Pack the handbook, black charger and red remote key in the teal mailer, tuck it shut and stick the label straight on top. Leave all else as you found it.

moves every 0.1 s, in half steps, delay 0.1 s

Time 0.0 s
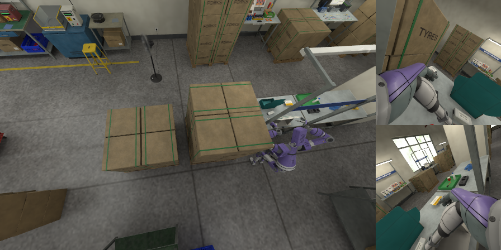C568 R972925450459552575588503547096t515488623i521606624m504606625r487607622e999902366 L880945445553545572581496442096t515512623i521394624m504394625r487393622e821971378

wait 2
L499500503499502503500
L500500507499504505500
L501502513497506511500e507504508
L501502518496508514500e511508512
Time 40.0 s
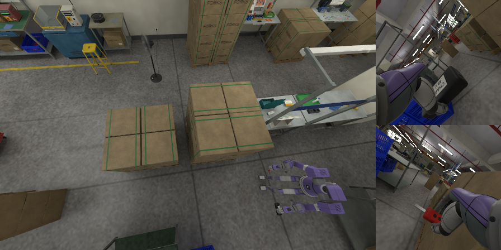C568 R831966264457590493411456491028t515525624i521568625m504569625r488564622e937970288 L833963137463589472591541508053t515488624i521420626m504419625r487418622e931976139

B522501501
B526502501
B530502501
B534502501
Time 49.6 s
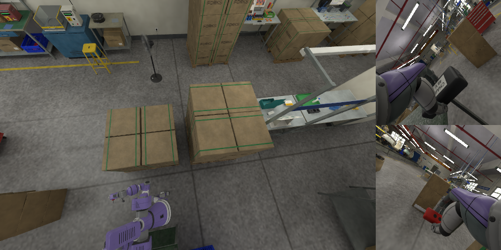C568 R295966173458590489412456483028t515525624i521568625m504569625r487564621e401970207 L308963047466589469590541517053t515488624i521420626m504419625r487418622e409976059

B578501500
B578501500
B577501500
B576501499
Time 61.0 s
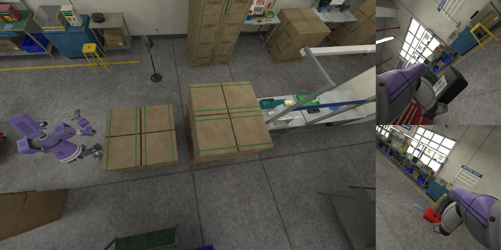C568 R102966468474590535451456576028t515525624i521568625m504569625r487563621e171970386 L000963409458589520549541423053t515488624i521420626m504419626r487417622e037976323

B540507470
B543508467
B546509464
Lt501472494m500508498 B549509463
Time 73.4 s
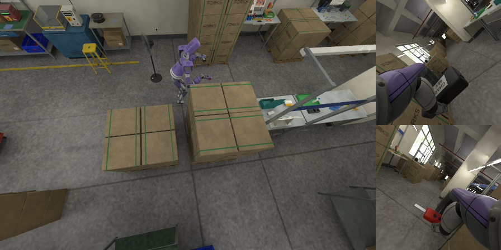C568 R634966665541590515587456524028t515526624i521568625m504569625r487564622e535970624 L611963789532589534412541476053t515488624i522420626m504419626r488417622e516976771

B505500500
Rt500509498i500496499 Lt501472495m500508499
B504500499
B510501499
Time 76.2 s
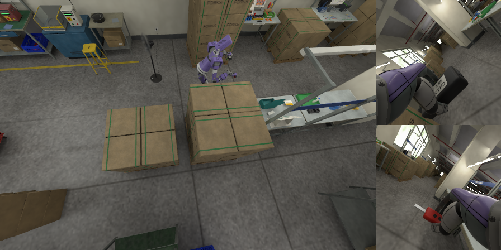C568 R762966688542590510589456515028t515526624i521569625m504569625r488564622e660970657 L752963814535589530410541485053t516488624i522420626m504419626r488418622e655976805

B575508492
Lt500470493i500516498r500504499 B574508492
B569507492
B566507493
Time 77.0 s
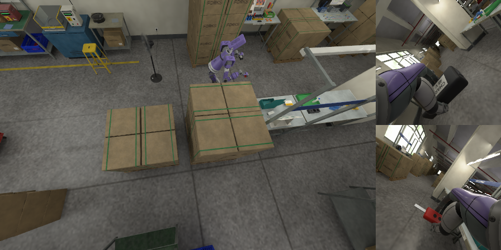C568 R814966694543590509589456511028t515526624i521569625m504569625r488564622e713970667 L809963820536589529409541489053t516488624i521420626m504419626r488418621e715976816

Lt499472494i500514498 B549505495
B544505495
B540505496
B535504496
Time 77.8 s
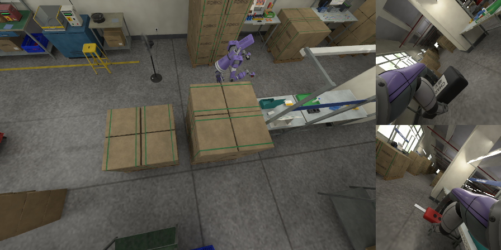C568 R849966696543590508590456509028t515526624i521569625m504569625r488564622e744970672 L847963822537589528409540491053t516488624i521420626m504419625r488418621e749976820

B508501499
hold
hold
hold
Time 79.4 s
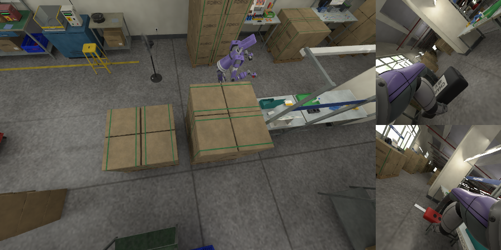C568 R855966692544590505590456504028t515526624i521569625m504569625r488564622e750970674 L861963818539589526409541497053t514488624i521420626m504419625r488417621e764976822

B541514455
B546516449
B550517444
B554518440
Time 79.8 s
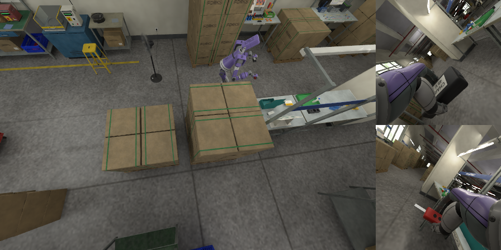C568 R862965683544590500590456492028t515526624i521569625m504569625r488564622e756970679 L884963807542589521409541508053t514488624i521420626m504419626r488417621e788976824

B558519435
B562521431
B566522427
B568522425
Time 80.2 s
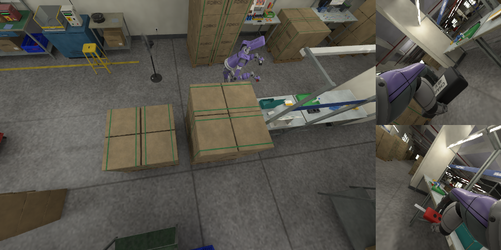C568 R869965670543590493587456478028t515526624i521569625m504569625r488564622e765970683 L910963790544589514411541522053t514488624i521420626m504419626r488417621e823976820

Lt502473494 B570522422
B572523420
B574523418
B575524417
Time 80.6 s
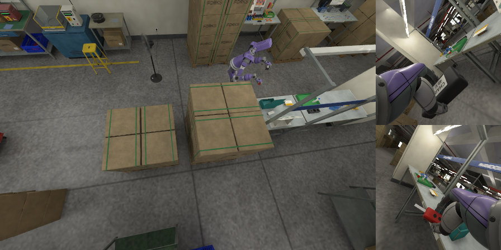C568 R876966651541590484581456460028t515526624i521569625m504569625r488564622e776970686 L942963759546589504418541541053t515488624i521420626m504419626r488417621e863976807

B576524416
B574524419
B573523420
Rt501509498i499495499 B572523421
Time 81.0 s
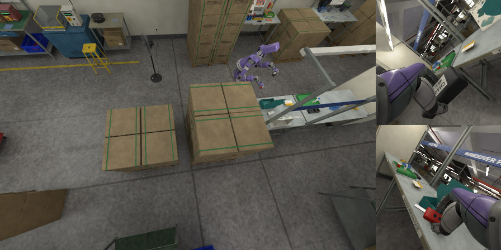C568 R879966626535590473567456440028t515526624i521569625m504569625r488564622e790970686 L970963713545589492432540561053t515488624i521420626m504419626r488417621e903976783

B570522422
B568522425
B565521427
B562520431
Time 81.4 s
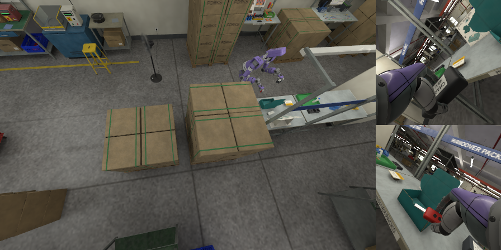C568 R875966605528590466552456427028t516526624i521569625m504569625r488563622e802970684 L984963669543589482447540575053t515488624i521420626m504419626r488417621e934976753

B559520434
B556519437
B552518442
B547516447
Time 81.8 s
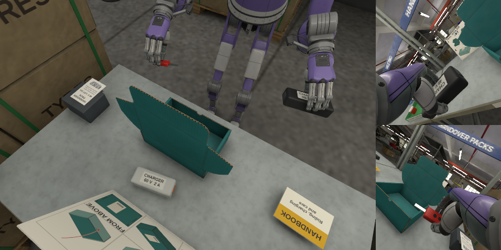C559 R472626388489590458472456415028t516526624i521569625m504569625r488563622e492631494 L588624339511589455529540587053t515488624i521420626m504419626r488417621e626636429

B542515453
B537513458
B532512465
B526510471
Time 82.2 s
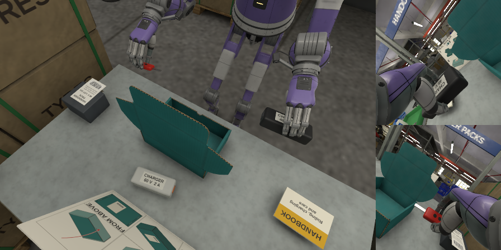C559 R459626384484590459460456419028t516526624i521569625m504569625r488563622e494631486 L567624319504589454541540582053t515488624i521420626m504419626r488417621e617636403

B520508477
B514505484
B509503491
hold
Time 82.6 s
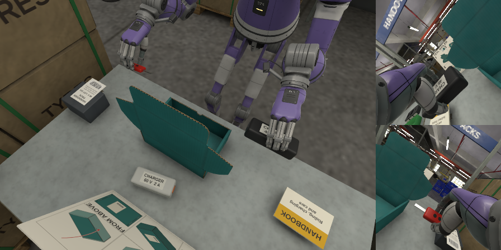C559 R453626383481590461455456422028t516526624i521569625m504569625r488563622e495631482 L556624311501589454546540579053t515488624i521420626m504419626r488417621e612636391

hold
hold
hold
Rt499509498
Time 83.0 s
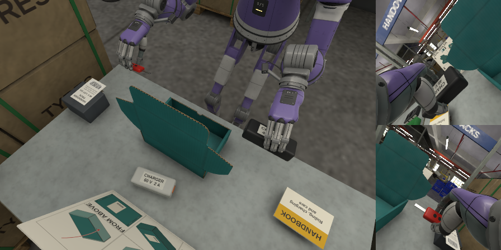C559 R452626383481590461454456422028t516526624i521569625m504569625r488563622e495631482 L555624310501589454547541579053t515488624i521420626m504419626r488417621e611636390

hold
hold
hold
L496528492504500495500
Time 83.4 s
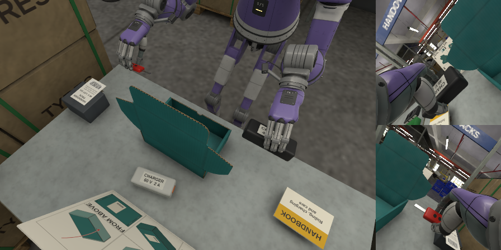C559 R452626383481590461454456422028t515526624i521568625m504569625r488563622e495631482 L555624310501589454547541578053t515488624i521420626m504419626r488417621e611636390

L491558482505502491500
L489584476509502486500
L488590473509502486500
L486594470509502486500
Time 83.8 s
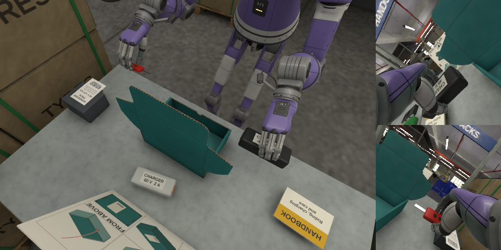C559 R452626383481590461454456423028t515526624i521568625m504569625r488563622e495631482 L554632308504590456549536579053t515488624i521420626m504419626r488418621e612637390

L486594470509502486500
L489592476509502486500
L490588480507500490500
L493570487504500495500
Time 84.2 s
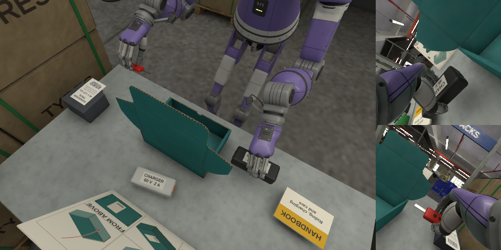C559 R452626383481590461454456423028t515526624i521568625m504569625r488563622e495631482 L552654301515592463554524581053t515488624i521420626m504419626r488418621e610636389

L497554497
L499538502e508500500
L501530503500500500500t500479497i499511499m500506499r500503500e514498496
L503516499t500493500i500504500m500502500r500501500
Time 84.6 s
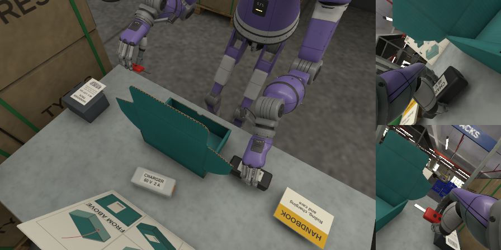C559 R452626383481590461454456423028t515526624i521568625m504569625r488563622e495631482 L551667300517592465554521581053t516488624i521420626m505419626r488418621e609636389

Lt500501500i500499500m500499500r500499500
Lt500501500i500499500r500499500
Lt500501500i500498500m500498500r500498500
Lt500502500i500498500m500498500r500497500
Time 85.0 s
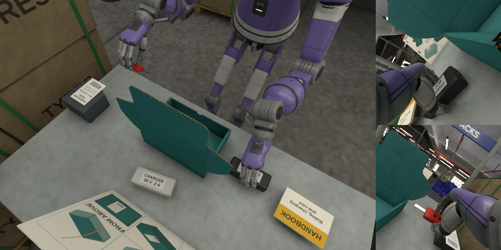C559 R452626383481590461454456423028t515526624i521568625m504569625r488563622e495631482 L551669300518592465554521581057t515490624i521419626m504418626r488417622e610636388

Lt500506500i500494500m500494500r500494500
Lt500509500i500491500m500491500r500491500
Lt500506500i500494500m500494500r500494500
Lr500499500
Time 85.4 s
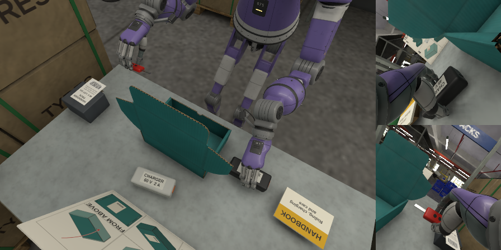C559 R452626383481590461454456423028t515526624i521568625m504569625r488563622e495631482 L551669300517592465554521581071t515496624i521411626m504410626r488409622e610636388

hold
hold
L500474500
L504446499499500502500t500496500m500502499r500502500
L525432493494504511500t500490500i500506499m500508499r500508500
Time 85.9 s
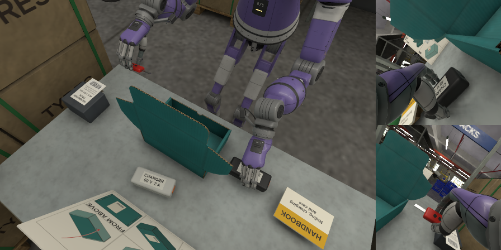C559 R452626383481590461454456423028t515526624i521568625m504569625r488563622e495631482 L551666300517592465554521581073t515498624i521410626m504409626r488409622e610636388

L549440490490508518500t500487501i500510500m500512500r500512500
L569452486486510525500t500488500i500511499m500512500r500512500
L578462485483510528500t500489500i500512500m500512500r500512500
L585472483482512532500t500491500i500512500m500511500r500511500
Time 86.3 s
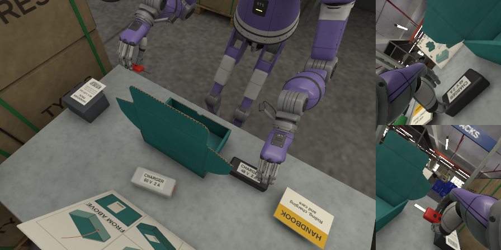C559 R452626383481590461454456423028t515526624i521568625m504569625r488563622e495631482 L559655298506591459555532577051t515486625i521419625m504420625r488420622e621635389

L586478481482512532500t500492500i500510500m500505500r500505500
L587488477482512532500t500498500i500505500m500504500r500504500
L588498475482512530500t500501500i500501500m500501500
L590506474482512532500t500494498i500504499m500504499
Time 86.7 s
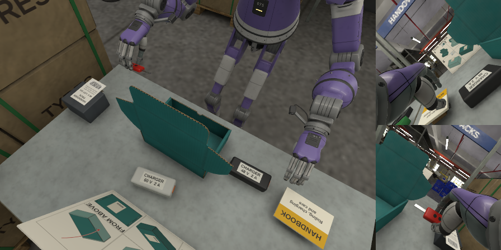C559 R452626383481590461454456423028t515526624i521568625m504569625r488563622e495631482 L575650294483583448552553567031t515476625i521431625m504429625r488429622e643627393

L590510474483512533500t500498500i500501500m500501500
L588512473484510531500t500494499i500503500m500501500
L579510475485510527500t501489498i499506499m500503500
L553514479488506517500t500501500i500499500m499500500
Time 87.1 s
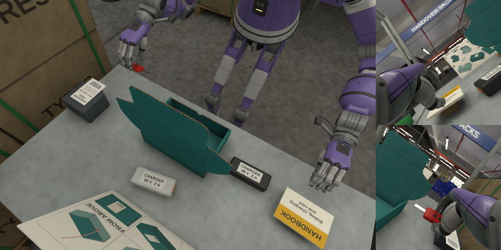C559 R452626383481590461454456423028t515526624i521568625m504569625r488563622e495631482 L593651289461570441543571556026t515474624i521433625m504432625r488431622e660613390

L524518483493504510500m500499500
L506516489
hold
hold
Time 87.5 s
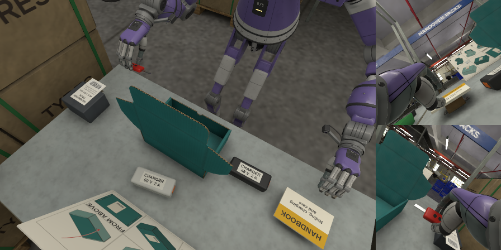C559 R452626383481590461454456423028t515526624i521568625m504569625r488563622e495631482 L600654285453563438538578550027t515474624i521432625m504432625r488431622e661610385

hold
L490520491497498503500
L484538478494498505500
L478546470494498506500
L477540467492498504500
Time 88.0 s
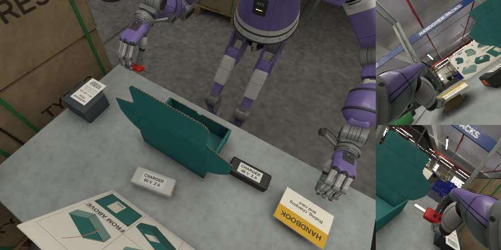C559 R452626383481590461454456423028t515526624i521568625m504569625r488563622e495631482 L598658283452561437537579549027t515474624i521432625m504432625r488431622e657613383

L474530469495500503500
L475516471
L478506470
L479504473
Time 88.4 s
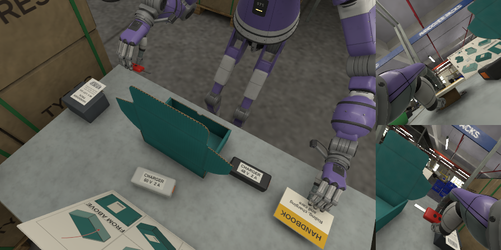C559 R452626383481590461454456423028t515526624i521568625m504569625r488563622e495631482 L594663277451557434535582546027t515474624i521432625m504432625r488431622e647618376

L487502481
hold
hold
Lt500498500i500502500m500502500r500503500
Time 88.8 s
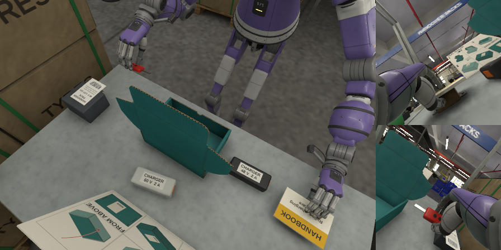C559 R452626383481590461454456423028t515526624i521568625m504569625r488563622e495631482 L591664272451557435535582546027t515474624i521432625m504432625r488431622e643618372

Lt500496500i500504500m500504500r500505500
Lm500504500r500505500
Lt500497500i500504500m500504500r500505500
Lt500497500i500504500m500504500r500505500
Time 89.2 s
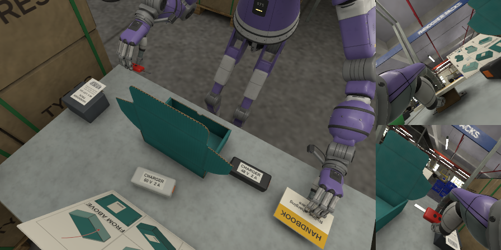C559 R452626383481590461454456423028t515526624i521568625m504569625r488563622e495631482 L591664272451557435535582546021t515471624i521435625m504435625r488436622e643618372

Li500504500m500504500r500505500
Lt500497500i500504500m500504500r500506500
Lt500497500i500504500m500504500r500506500
Lt500501500i500504500m500505500r500506500
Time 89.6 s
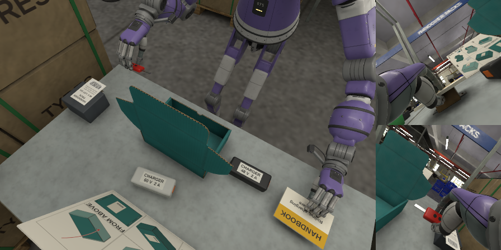C559 R452626383481590461454456423028t515526624i521568625m504569625r488563622e495631482 L591664272451558435535582546014t515469624i521440625m504440625r488442622e643618372

Li500499500m500502500r500501499
Lt500493498i500503499m500501499r500502499
Lt501484496i499506498m500501499
Lt502480494i499510497m500504498
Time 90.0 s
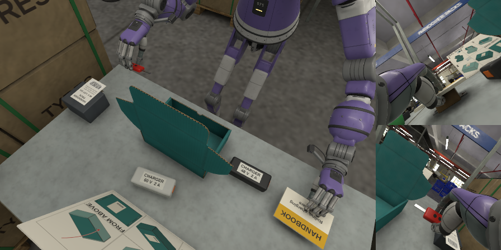C559 R452626383481590461454456423028t515526624i521568625m504569625r488563622e495631482 L591664272451557434535582546014t515471624i521441625m504442626r487445622e643618372

Li499510496r500503499
L500502500t501486496i499511496m500507497r501505498
L499490497
L497472495
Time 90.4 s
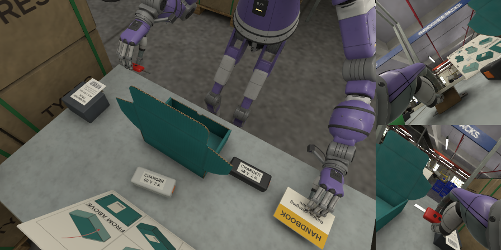C559 R452626383481590461454456423028t515526624i521568625m504569625r488563622e495631482 L591663272451557434534582545007t515464623i521442625m504441625r487444622e643618373

L494450492i500511496m500507497
L491434489503498499500
L493422489506498495500t501487495i500510496m500504499
L494420492508500494500
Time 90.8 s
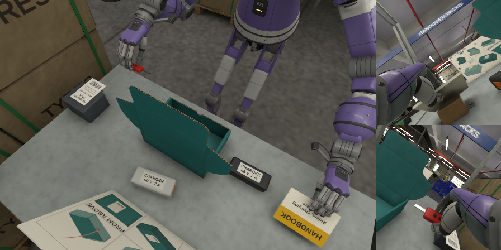C559 R452626383481590461454456423028t515526624i521568625m504569625r488563622e495631482 L590657271451558435535582546003t516462623i521444625m504445624r488446621e648616373

L497446497
L498478499
hold
hold
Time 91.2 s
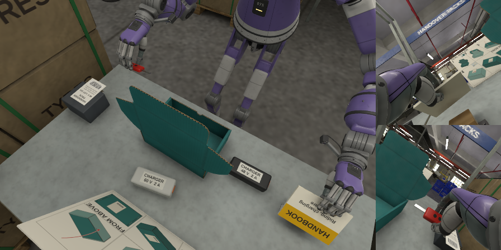C559 R452626383481590461454456423028t515526624i521568625m504569625r488563622e495631482 L589645270453562437537578550002t516462623i521444625m504445624r488447621e653611373

L476480517500502500500
L449460536501504498500
L427450552501506496500
L418454560501506496500
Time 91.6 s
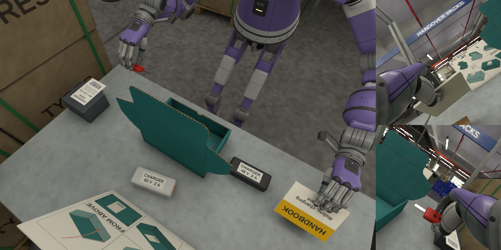C559 R452626383481590461454456423028t515526624i521568625m504569625r488563622e495631482 L584640273452562438538578549002t516462623i521444625m504445624r488447621e653612376

L412466567t499488496i499511496
L410480572500504500500
L410488574
L412490573500502500500
